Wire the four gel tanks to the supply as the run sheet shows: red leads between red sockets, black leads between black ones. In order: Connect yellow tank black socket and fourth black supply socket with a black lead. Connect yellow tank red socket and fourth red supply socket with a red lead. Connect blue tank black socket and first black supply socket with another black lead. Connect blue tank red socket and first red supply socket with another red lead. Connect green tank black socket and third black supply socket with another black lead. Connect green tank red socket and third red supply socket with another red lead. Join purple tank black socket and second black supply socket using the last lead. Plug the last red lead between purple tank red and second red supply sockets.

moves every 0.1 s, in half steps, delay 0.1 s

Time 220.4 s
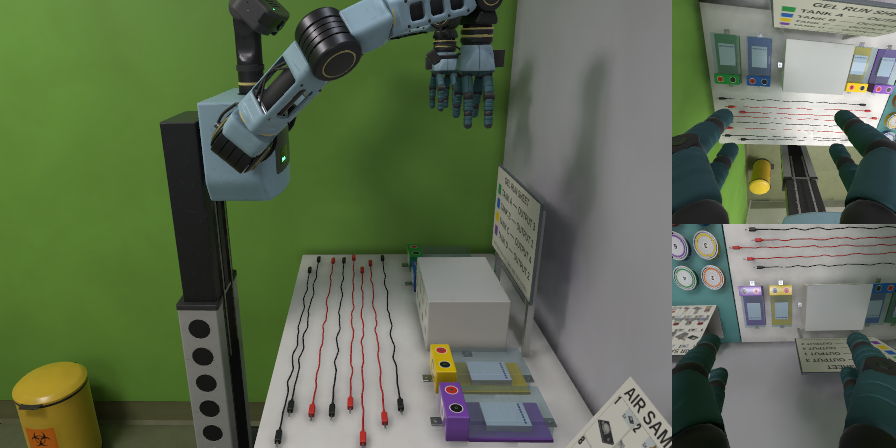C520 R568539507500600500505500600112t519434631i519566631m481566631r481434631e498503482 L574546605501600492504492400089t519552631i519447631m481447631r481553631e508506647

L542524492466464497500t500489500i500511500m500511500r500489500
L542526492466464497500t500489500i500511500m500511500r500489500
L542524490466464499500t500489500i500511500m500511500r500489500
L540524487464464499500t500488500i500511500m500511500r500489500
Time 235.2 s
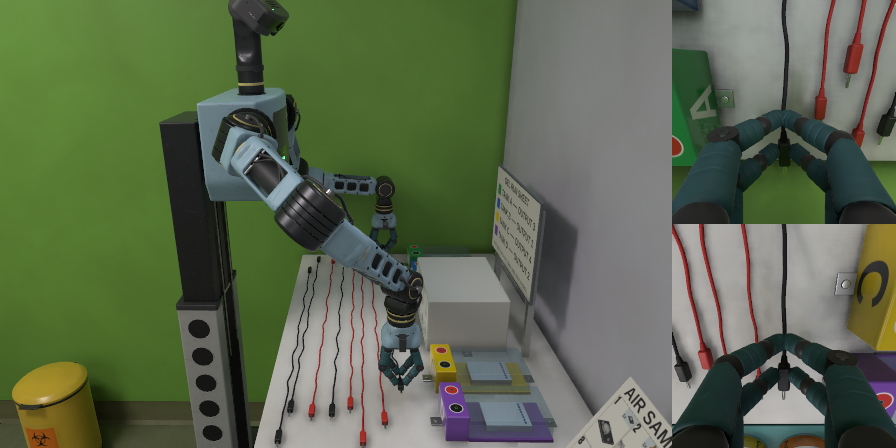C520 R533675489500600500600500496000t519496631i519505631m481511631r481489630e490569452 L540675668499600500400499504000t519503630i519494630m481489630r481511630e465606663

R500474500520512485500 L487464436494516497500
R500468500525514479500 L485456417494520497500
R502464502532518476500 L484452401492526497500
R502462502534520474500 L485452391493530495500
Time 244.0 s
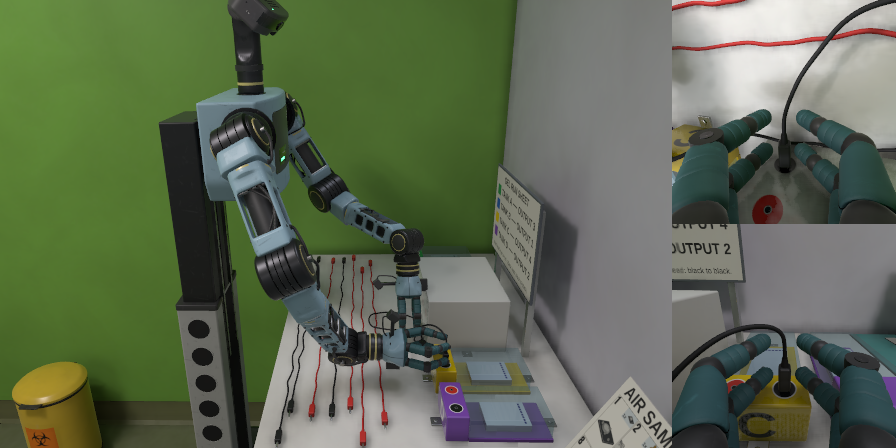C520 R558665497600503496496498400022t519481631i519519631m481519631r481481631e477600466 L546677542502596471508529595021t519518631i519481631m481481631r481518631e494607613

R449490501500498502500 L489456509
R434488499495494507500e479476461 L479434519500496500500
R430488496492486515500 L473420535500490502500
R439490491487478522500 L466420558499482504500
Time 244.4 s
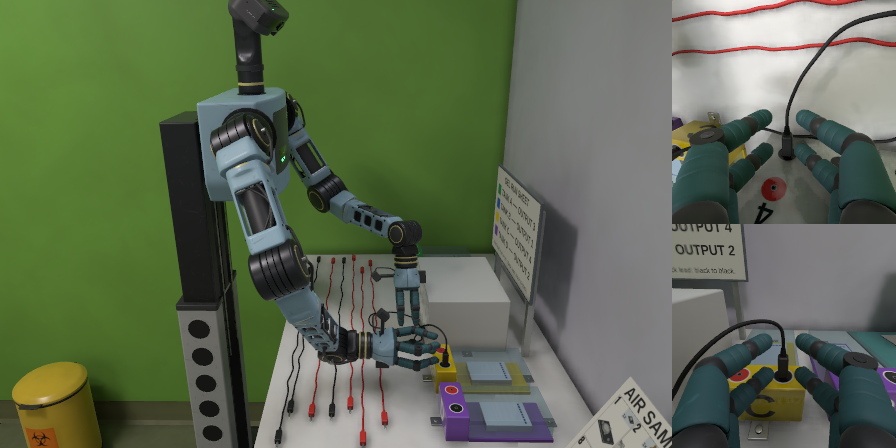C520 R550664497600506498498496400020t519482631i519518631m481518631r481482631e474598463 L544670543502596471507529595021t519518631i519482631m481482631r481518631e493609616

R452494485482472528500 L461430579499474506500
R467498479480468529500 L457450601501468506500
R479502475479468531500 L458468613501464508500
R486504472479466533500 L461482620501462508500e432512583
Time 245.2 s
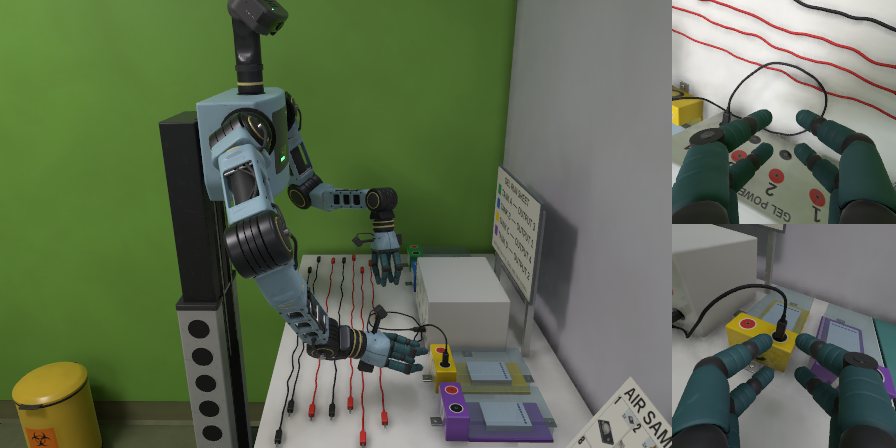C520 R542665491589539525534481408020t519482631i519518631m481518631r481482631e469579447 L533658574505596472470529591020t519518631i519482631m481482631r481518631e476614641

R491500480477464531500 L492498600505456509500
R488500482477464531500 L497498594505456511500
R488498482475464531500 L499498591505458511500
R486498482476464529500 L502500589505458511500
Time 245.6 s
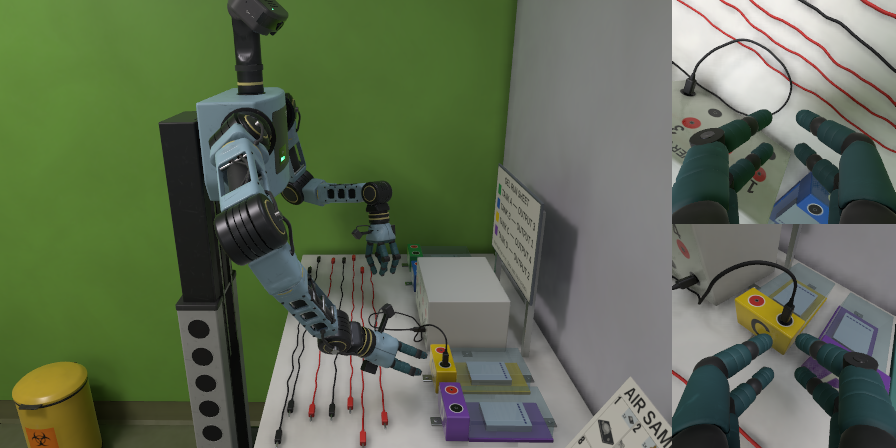C520 R540666488575557534554478419020t519482631i519518631m481518631r481482631e467571443 L533658589507597475448525582020t519518631i519482631m481482631r481518631e469612649

R486498484476464529500 L502500587507458509500
R486498486476464529500 L502502587507456509500
R486496488474466527500 L500504587509456509500
R484496488472466526500 L500506589509456509500
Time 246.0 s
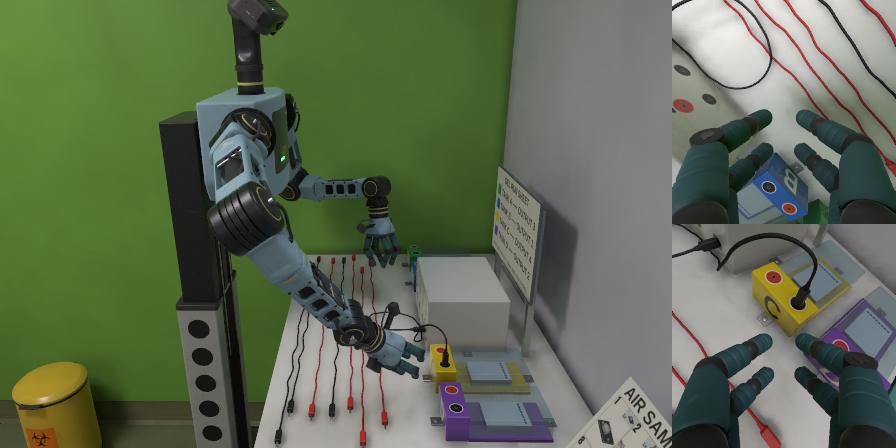C520 R538666485559571539570478432020t519482631i519518631m481518631r481482631e466566441 L533658601507597479431520570020t519518631i519482631m481482631r481518631e465611654

R482496487470466526500 L498508589509458509500
R480496485470466526500 L495512592509458509500e476494513
R478496487470466526500 L492514596511458510500
R476496486468466524500 L490518600511458510500
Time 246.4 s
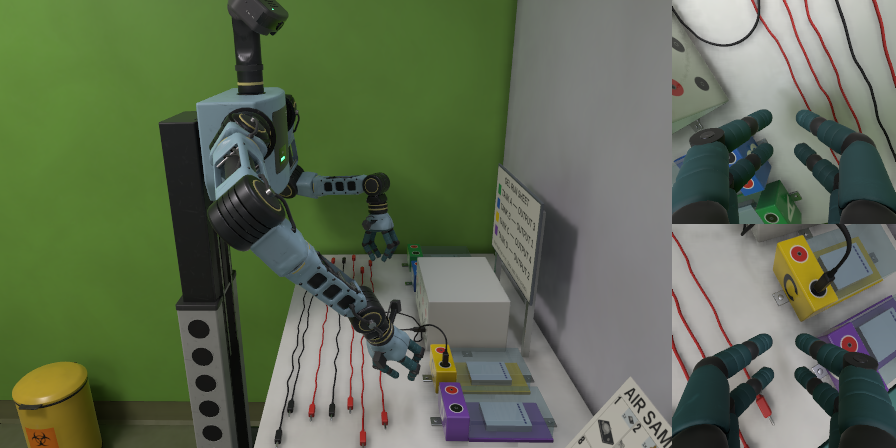C520 R535666483539585535586480453020t519482631i519518631m481518631r481482631e466563441 L533660617506599485414513550020t519518631i519482631m481482631r481518631e461609657

R474498486468466524500 L489522604511458508500
R474504486466468524500 L487528609511458508500
R474510486466468524500 L484532615511458508500
R472518486464470523500 L483538619511460508500
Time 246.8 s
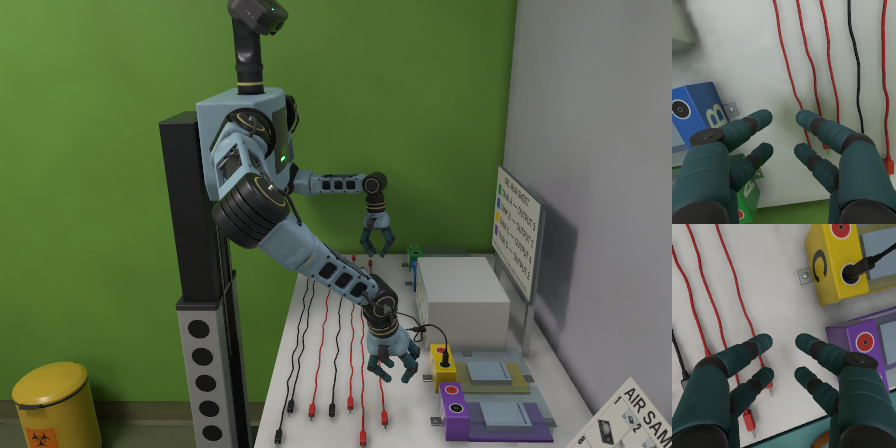C520 R530667480521594525595486473020t519482631i519518631m481518631r481482631e468563441 L532663634504600491404506529020t519518631i519482631m481482631r481518631e457608660

R472524486464470523500 L481544617511464506500
R476528486467474520500 L483546605512470504500
R479530489471478518500 L485544589510476503500
R481530491478484515500 L488536569508482503500
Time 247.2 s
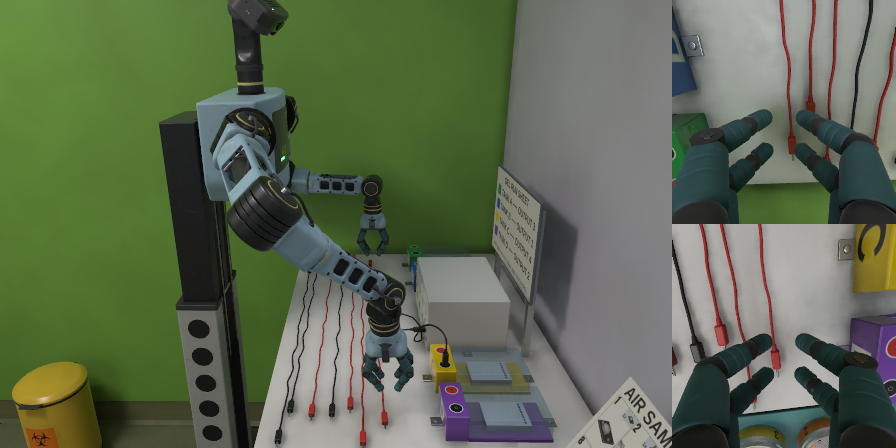C520 R526670478508599511599493488020t519482631i519518631m481518631r481482631e473565442 L530670650501600497401502512020t519518631i519482631m481482631r481518631e454606662

R485526494484488512500 L491528549504488503500
R488518496489492507500 L494516529
L496508514502496500500
hold
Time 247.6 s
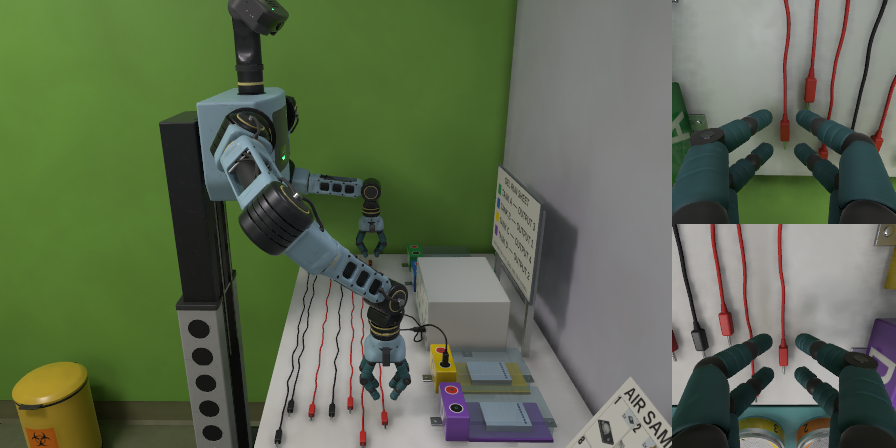C520 R524675477500600501600500497020t519482631i519518631m481518631r481482631e477568445 L529675660500600499400500503020t519518631i519482631m481482631r481518631e453606663

hold
R498500500
hold
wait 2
R498514500 L498514500500496498500t500497499i500504499m500504499r500496499
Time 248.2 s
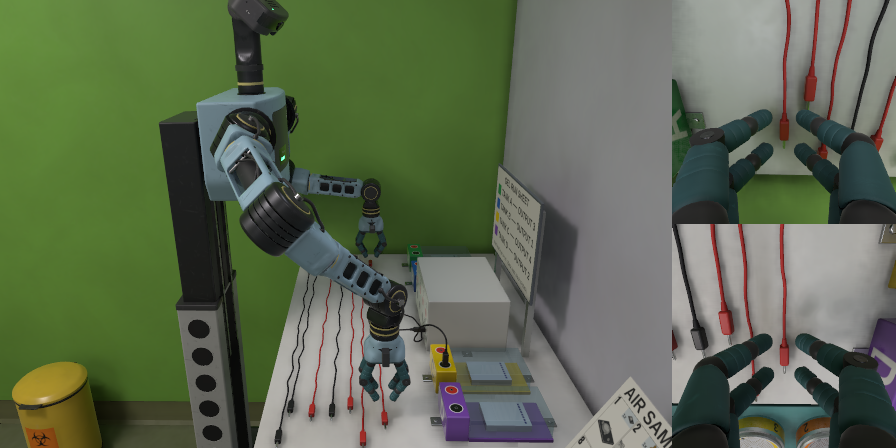C520 R523675476500600500600500498020t519482631i519518631m481518631r481482631e477568445 L529675660500600500400500502020t519518631i519482631m481482631r481518631e453606663

R498528500 L498528500500492498500t500491497i500513495m500514495r500486495
R498542500 L500542498500488500500t500496499i500505499m500505499r500495499
R500548500 L500548498500488500500t500491497i500513495m500513495r500487495
R498544500e520520517 L500544498t500504502i500495503m500494503r500506503
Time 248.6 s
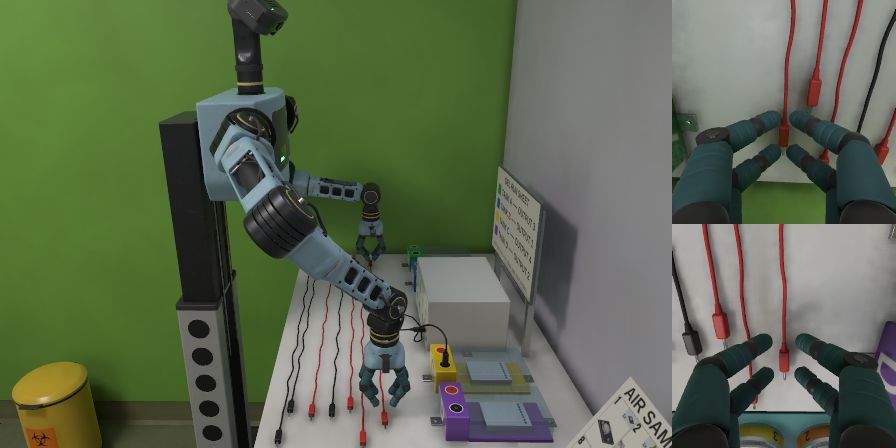C520 R523680476500600500600500497020t519482631i519518631m481518631r481482631e478570446 L529680660500600500400500498007t519512629i519489629m481490629r481510629e454606662

R498536500 L498538500m500493503r500507503
R498528502 L498528500
R498520500 L498520500i500496501
R498512502 L498512500
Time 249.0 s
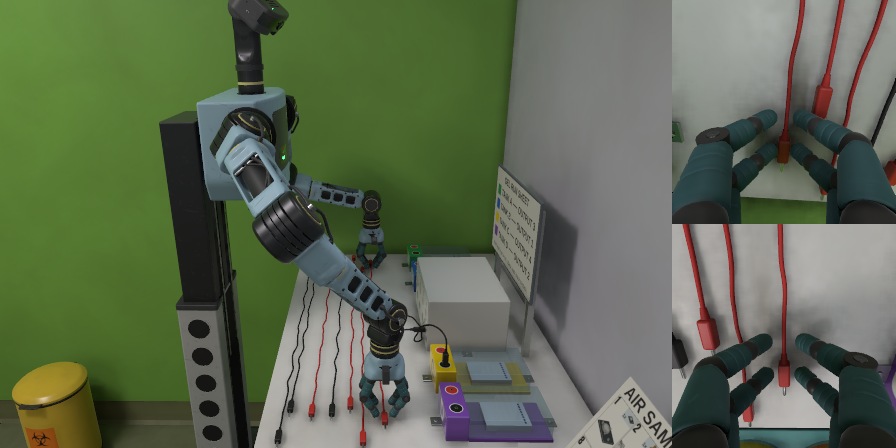C520 R524685476500600500600500497020t519482631i519518631m481518631r481482631e481573448 L529685660500600500400500496013t519515631i519486631m481486631r481514631e455608660

hold
hold
Rt500506500i500495500m500495500r500505500 Lt500495500i500504500m500505500r500495500
R500500500
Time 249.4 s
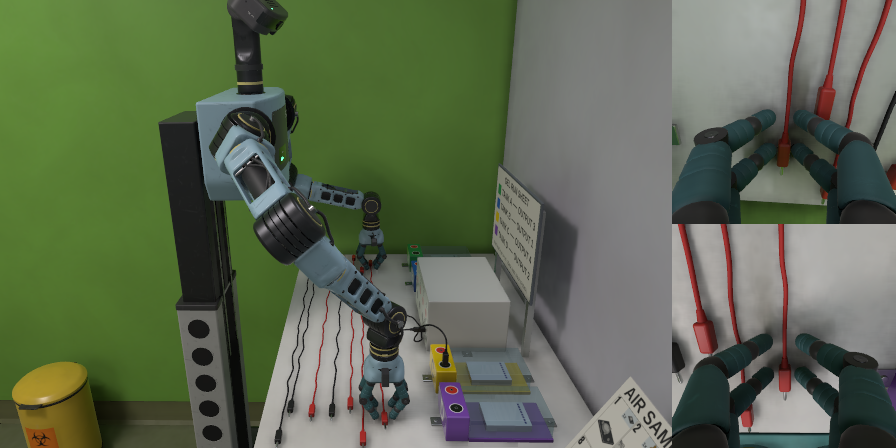C520 R523687476500600500600500497020t519482631i519518631m481518631r481482631e482574449 L529686660500600500400500496015t519516631i519485631m481485631r481515631e456608659

Rt500506500m500495500r500505500 Lt500495500i500504500m500505500r500495500
Rt500506500i500495500m500495500r500505500 Lt500495500i500505500m500500499r500500499
Rt500506500i500495500m500495500r500503500 Lt500495500m500500499r500500499
Rt500506500i500495500m500500499r500500499 Lt500495500i500505500
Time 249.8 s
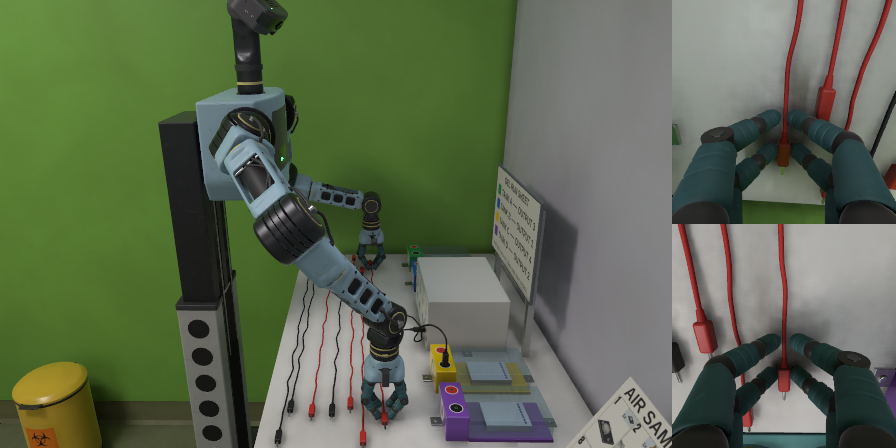C520 R523686476500600500600500497005t519490631i519512631m481513632r481487632e482574449 L529686660500600500400500496003t519509631i519490631m481486631r481514631e456608659

Rt500506499i500495500m500500499r500500499 L498504502t500495500i500505500
Rt500506499i500495500 Lt500495500i500505500
Rt500506500i500494500 Lt500494499i500506499
Rt500504499i500493499 Lt500497499i500503499
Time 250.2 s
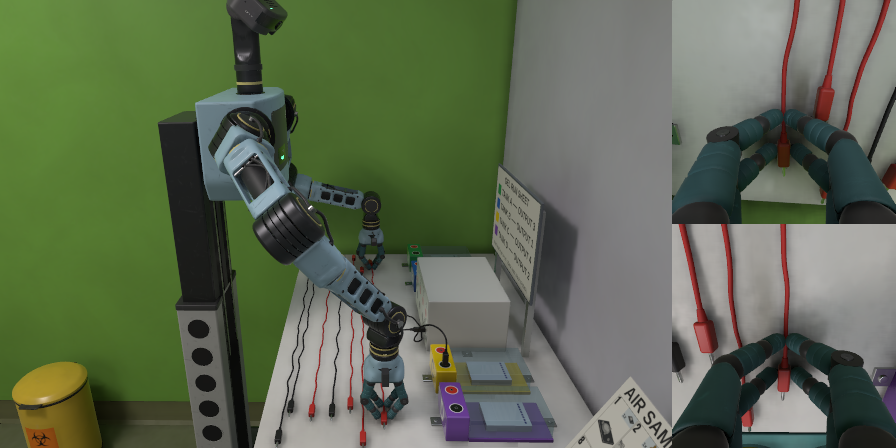C520 R523686476500600500600500498000t519494632i519510632m481514631r481486631e482574449 L529686660500600500400500496000t519507632i519491632m481486631r481514631e456608659

R500502500500500500500t500509495i500487494m500489496r500511496 Lt500485492i500522488m500520491r500480491
R500504500t500522486i500468479m500470483r500530483 Lt500473482i500538472m500536477r500464477
Rt500533476i500456462m500457468r500542468 Lt500465474i500546457m500544464r500456464
Rt500534473i500454457m500456462r500544463 Lt500466474
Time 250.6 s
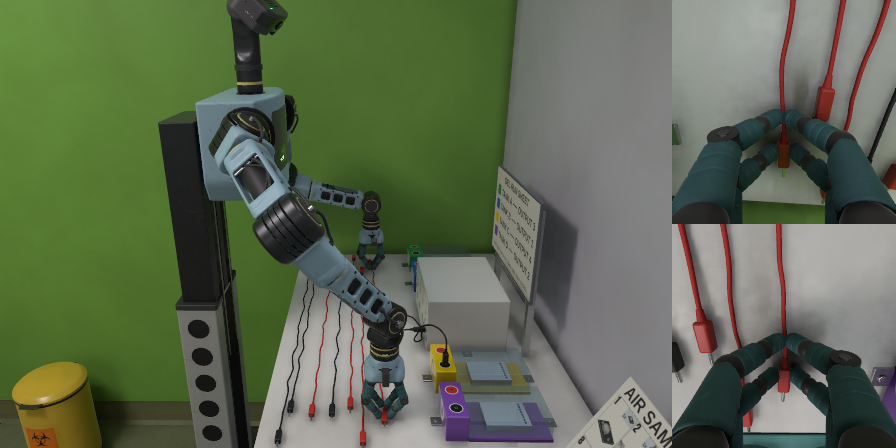C520 R524686476500600501600500497000t519495632i519508632m481512630r481489630e481574449 L529686660500600500400500496000t519506632i519492632m481489630r481511630e456608659

R498500500t500533475i500455458m500456463 Li500545458
R498492502 L498494500
R497482504 L498484498t500469476i500543459
R499464506 L499466496
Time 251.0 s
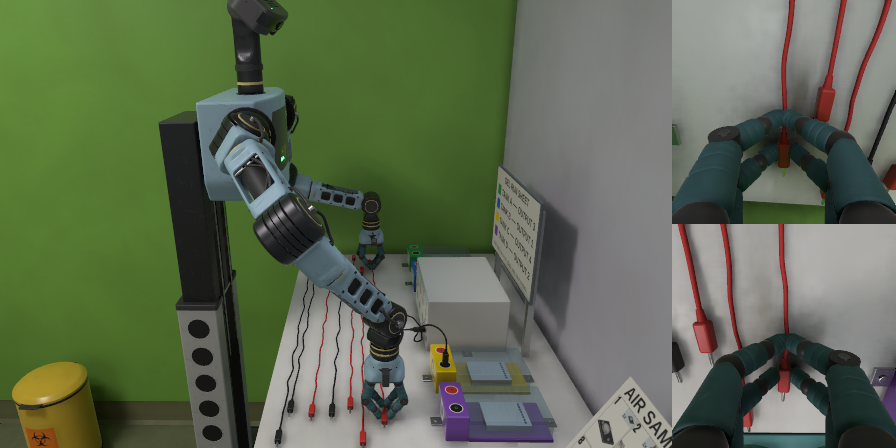C520 R524686476500600500600500497000t519497630i519507631m481511630r481489630e481574449 L529686660500600500400500496000t519504630i519494631m481489630r481511630e456608659

R499450510t500531476 L497452492
R498444512 L498442488
R498444514 L498444486
R498460512 L497460490
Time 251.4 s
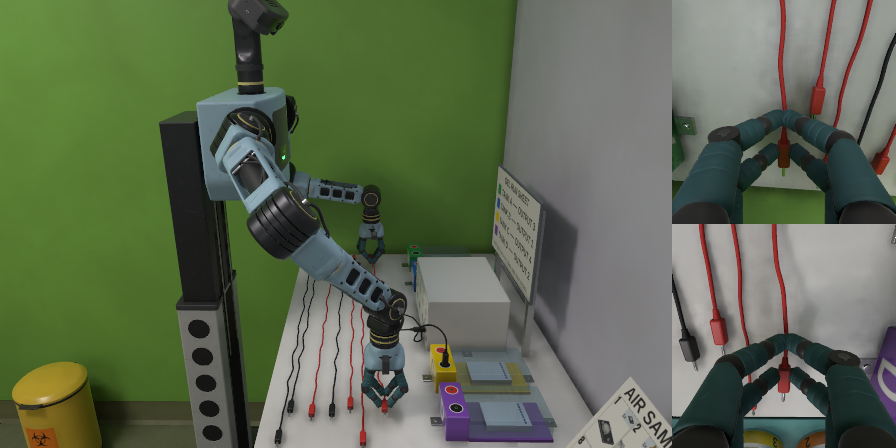C520 R524679478500600500600500497000t519497630i519507631m481511630r481489630e479570447 L529679658500600500400500496000t519504630i519494631m481489630r481511630e454607661

L499478496
hold
R498496500
hold
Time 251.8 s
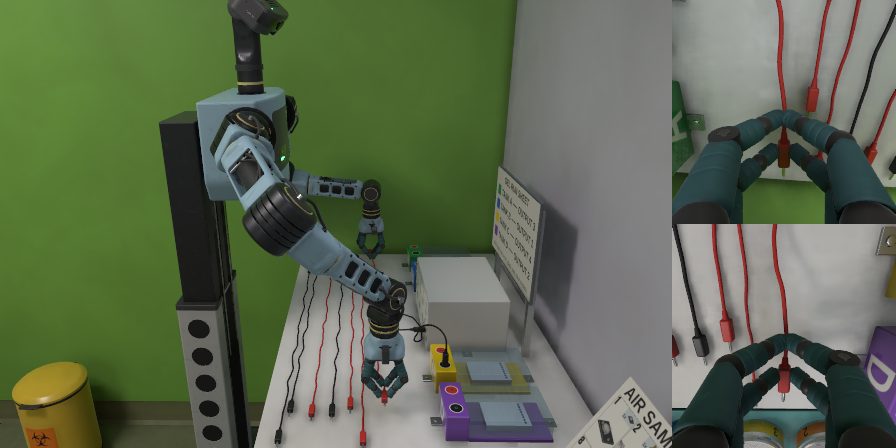C520 R524675479500600500600500498000t519497630i519507631m481511630r481489630e478568445 L529675657500600500400500496000t519504630i519494631m481489630r481511630e453607661

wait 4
R498500500
hold
hold
R505484507505502493500 L499486480498506498500
R514468514512506486500 L500474460498512498500
R525454524519508478500 L501462434499520496500
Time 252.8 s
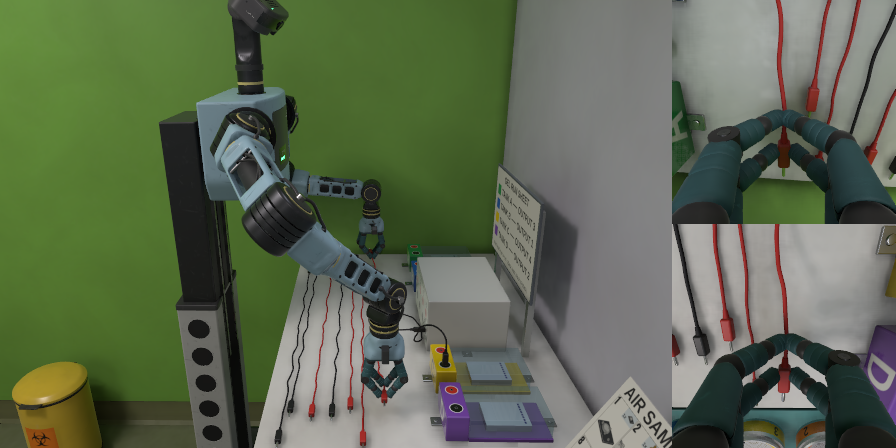C520 R524675479500600500600500497000t519497630i519507631m481511630r481489630e477568445 L529675657500600500400500496000t519504630i519494631m481489630r481511630e453607661

R532450529524512473500 L500456415497524495500
R538454532529512470500 L498454397497530493500
R540462534531514466500 L498456385495536493500
R540472532535516467500 L495462380495542493500
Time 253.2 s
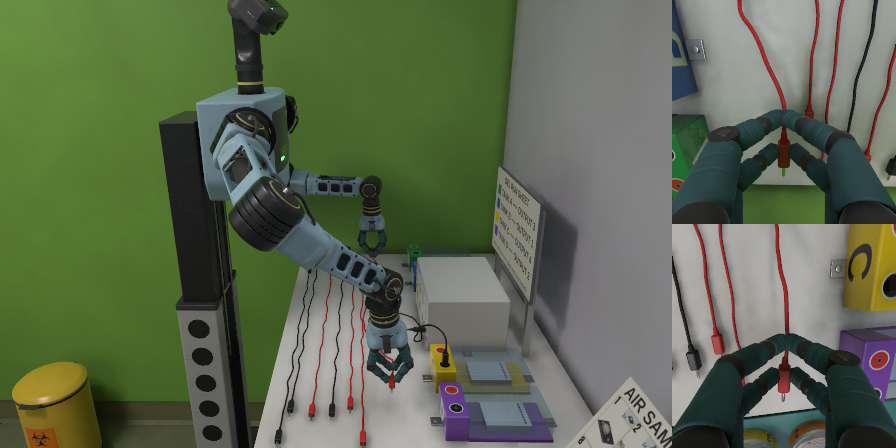C520 R528668482512599510599489492000t519498630i519507631m481511630r481489630e473565443 L529669647502600499400502506000t519504630i519494631m481489630r481511630e453607661

R538482530535516467500 L493470380495544493500
R535488527537518467500 L490480385495546493500
R533492525537518467500 L489486393495546493500
R529492524539520467500 L490488400493546493500
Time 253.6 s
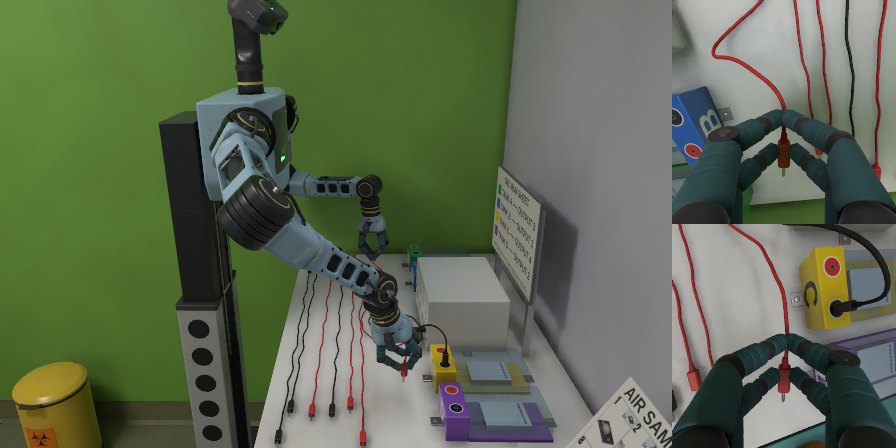C520 R536664488533590527594472479000t519498630i519507631m481511630r481489630e469564441 L528663626506600496405507531000t519504630i519494631m481489630r481511630e454609658

R529492526539520469500 L489490406493546493500
R525492526536520471500 L488492411493546493500
R522492527536520473500 L490496416493546493500e517512478
R516492527536522475500 L489496418493546493500
